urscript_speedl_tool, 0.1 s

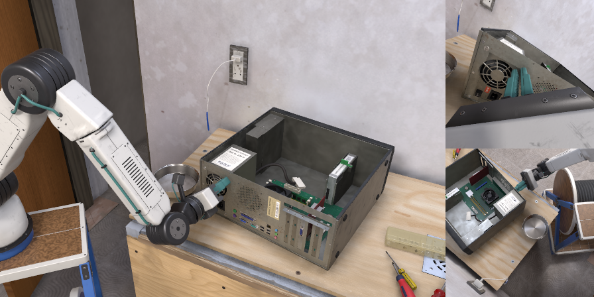R 6 709 926, 60 0 80, 58 -70 -43, 7. Camera 1725, 0 54 84, 100 0 0

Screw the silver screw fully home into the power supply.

speedl(in_tool([0.000, 0.000, 0.000, 0.00, 0.00, 0.00]), a=5)
rq_move(205)
